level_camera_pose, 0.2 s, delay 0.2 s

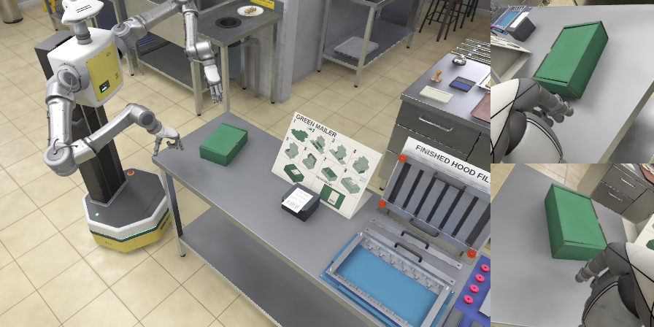R -343 1102 1275, -13 99 -6, 89 14 43, 73, tips 9 -10 133, 17 112 134, 7 47 80, -11 43 71. L -185 1101 1727, -6 99 13, -43 -14 89, 104, tips 9 10 133, 25 -112 135, 7 -112 135, -11 -113 131. Base. Camera 1245, 0 68 73, 100 1 0
R414776569487599494589514543073t500500500i500500500m500500500r500500500 L454775682494599513457486589104t500500500i500500500m500500500r500500500 B500500500

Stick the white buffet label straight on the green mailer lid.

R414776568487599494589514543073t501501501m500500501r500500501 Li500499500 B480382594
